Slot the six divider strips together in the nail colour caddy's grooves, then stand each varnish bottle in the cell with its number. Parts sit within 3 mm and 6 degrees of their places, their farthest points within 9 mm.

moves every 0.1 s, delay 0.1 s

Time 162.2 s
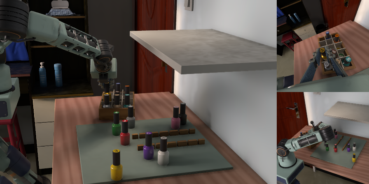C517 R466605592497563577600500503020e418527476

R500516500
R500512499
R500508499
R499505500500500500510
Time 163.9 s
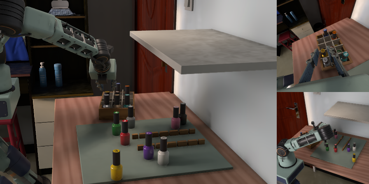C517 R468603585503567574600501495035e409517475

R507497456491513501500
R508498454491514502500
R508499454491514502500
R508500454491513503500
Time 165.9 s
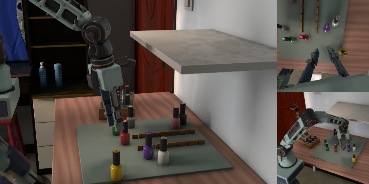C517 R482601483511599507548501412035e399491491

R504502457495512508500
R504504462496511507500
R503506474498508505500
R501508484498505503500
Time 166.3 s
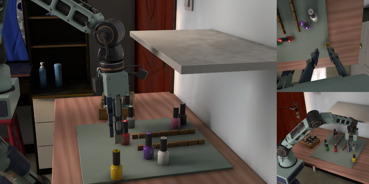C517 R484602465501600501532500405035e407498489

R500505493
hold
hold
hold
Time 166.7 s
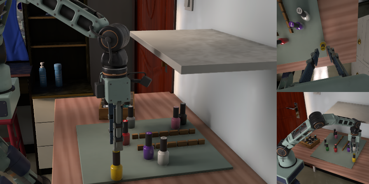C517 R484604463499600499529499404035e408499489

R501506501
R501513501
R500517500
R499516500
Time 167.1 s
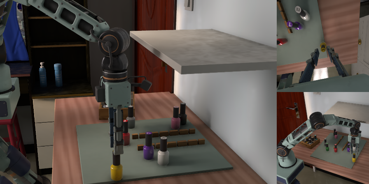C517 R484608463499600499529499404035e410501488

R499512500
R500507500
R500503500
hold
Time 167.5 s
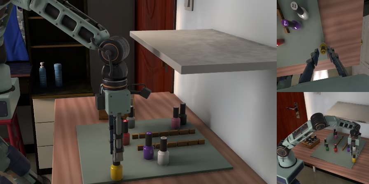C517 R484612463499600499529499404035e411502487

R500500500
R500500500500500500480
hold
hold
hold
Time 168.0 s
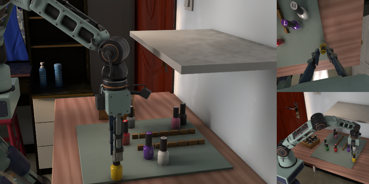C517 R484612463499600499529499404021e411502487

R500500500500500500491
hold
hold
hold
R500493500e497500498
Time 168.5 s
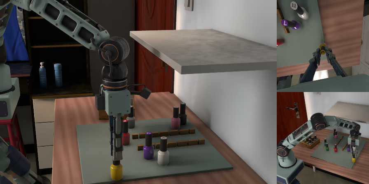C517 R484612463499600499529499404020e410502487

R500485500
R499482502
R498484508
R494488521500498501500
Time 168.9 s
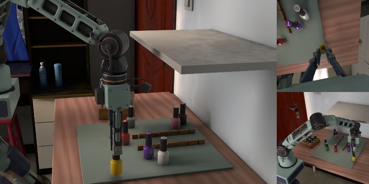C517 R484606464499600499529499404020e408499488

R490490534500497501500
R487491546500496501500
R486492550501495501500
R486494552501495500500
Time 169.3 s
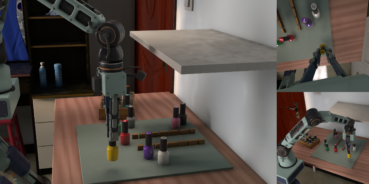C517 R479602480499600499534499406020e404490497

R486494553501495500500e489481521
R487493553501495500500e489483521
R488493552501495499500e490484522
R489492554501494499500e491485523
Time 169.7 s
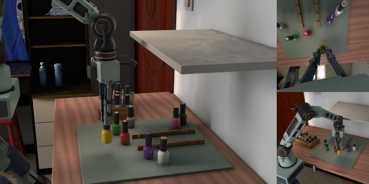C517 R473599505500600499542499409020e400481507

R490492553501494499500
R493491554502494499500
R495490553502494499500
R498489551502494499500
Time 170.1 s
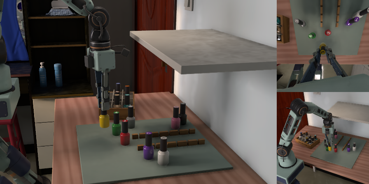C517 R470596526502600500549499413020e397476518

R500487553501494499500
R503486552501494499500e503497513
R506486552501494499500
R509486552502494499500
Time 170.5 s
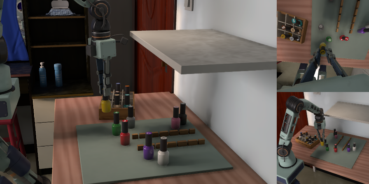C517 R470591549504600501556499417020e398474525

R511487552502494499500
R513488552501494500500
R515491551500495500500
R516495550500495501500e533514509
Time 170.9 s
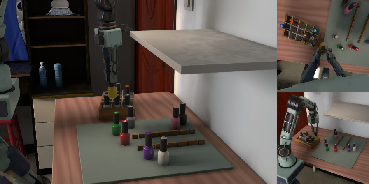C517 R476585571504600502563499423020e407477530

R517499551500495501500e537518512
R518505548499495501500e538521518
R518510546499495501500e538523522
R516516540498496501500e534524523
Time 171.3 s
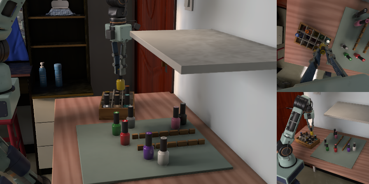C517 R484587595501600500570499428020e424486538

R513521531499497501500
R508521520
R504517509500499500500
R501508503
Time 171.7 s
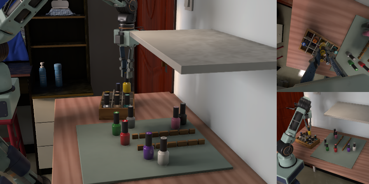C517 R488594604500600499572499431020e434494544

hold
R500500499
hold
hold
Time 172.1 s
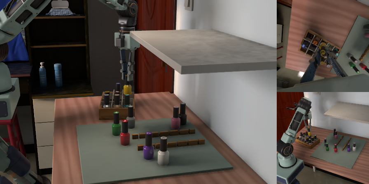C517 R488596605500600499572499431020e434494544

hold
R499503500
R499508501
R500515501
R500521501
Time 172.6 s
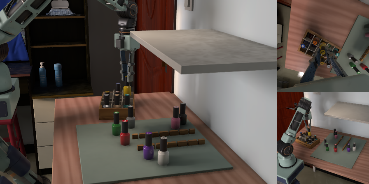C517 R488598605500600499572499431020e435496545

R500521500
R500520500
R500516500
R500511500
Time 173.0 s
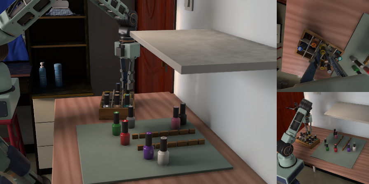C517 R488608605500600499572499431020e438499546

R499507500
R500505500500500500510
R500502500500500500507
R500500500
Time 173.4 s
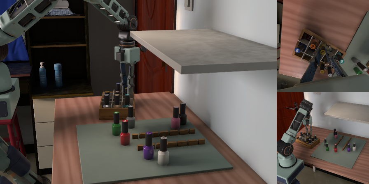C517 R488611605500600499572499431027e439500546

hold
hold
hold
R500493500
R500485500e496495495
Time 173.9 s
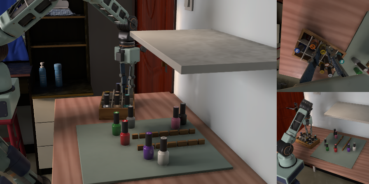C517 R488610605500600499572499431027e438499546

R500482497
R499482492500502499508
R497484479501505499500
R495487465502507498500
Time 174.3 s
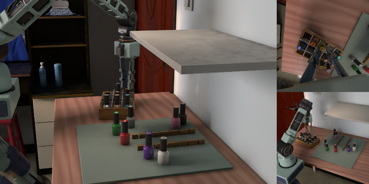C517 R487602601501600499570499428034e434494542

R494491454502509498500
R493494450502511498500
R494497449502511498500e472483473
R494498446502512497500e471485475
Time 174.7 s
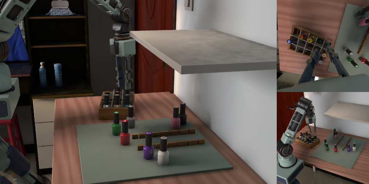C517 R485599582505600502560499420035e422485531

R493500446502512497500
R492501447502511497500
R493502447501511497500
R494502448501511497500
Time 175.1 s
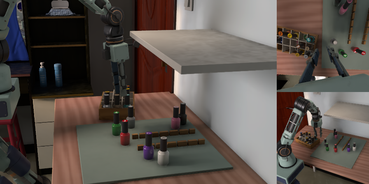C517 R481599556511599505543499410035e409479523

R494504450501511497500
R494506455501509497500
R496509471500506498500
R499510485
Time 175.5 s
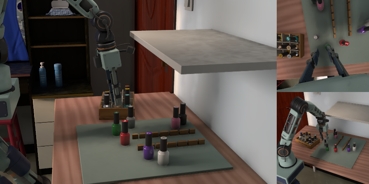C517 R479602538516599505531500405035e402477519

R500506495499501500500
R500502498500501500500
hold
R500500500
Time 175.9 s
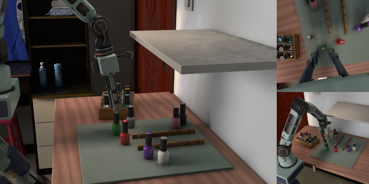C517 R479604536516599504529500404035e402478518

R500501501
R501506501
R501512500e509506494
R501516501
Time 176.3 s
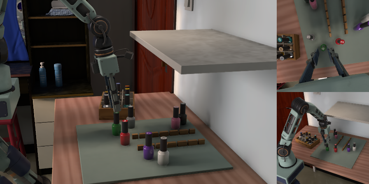C517 R479606537516599504529499404035e404479517

R501517501
R501513500
R501508500
hold
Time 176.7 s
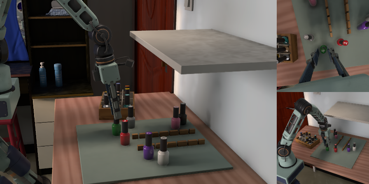C517 R479612537516599504529500404035e408481516

R500501500
R500500500
R500500500500500500480
hold
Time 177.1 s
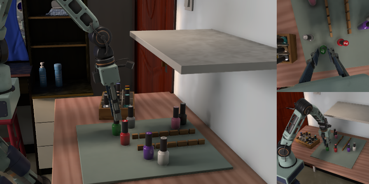C517 R479612537516599504529499404027e409482516

hold
hold
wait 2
R500500500500500500492
hold
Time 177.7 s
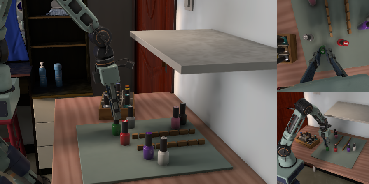C517 R479612537516599505529500404020e409482516

hold
hold
hold
R500493500
R500485501
